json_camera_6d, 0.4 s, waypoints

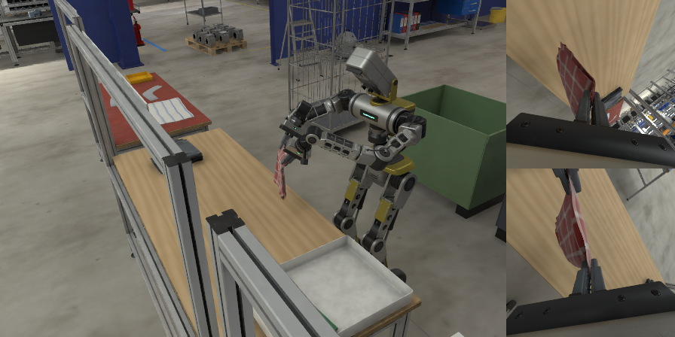R 137 -100 1872, -49 87 11, -85 -44 -28, 4. L 139 -27 1749, -50 52 69, -85 -45 -27, 5. Base. Camera 1977, -6 -86 -51
{"right": {"position": [0.137, -0.100, 1.872], "rotation": [0.192, 0.225, -0.955, -0.853, -0.443, -0.276], "gripper": 0.004}, "left": {"position": [0.139, -0.027, 1.749], "rotation": [-0.171, 0.727, -0.665, -0.849, -0.451, -0.275], "gripper": 0.005}, "base": [0.000, 0.000, 0.000]}

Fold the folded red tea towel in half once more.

{"right": {"position": [0.137, -0.099, 1.869], "rotation": [0.203, 0.222, -0.954, -0.853, -0.438, -0.284], "gripper": 0.003}, "left": {"position": [0.141, -0.025, 1.746], "rotation": [-0.159, 0.727, -0.668, -0.849, -0.446, -0.284], "gripper": 0.004}, "base": [0.000, 0.000, 0.000]}
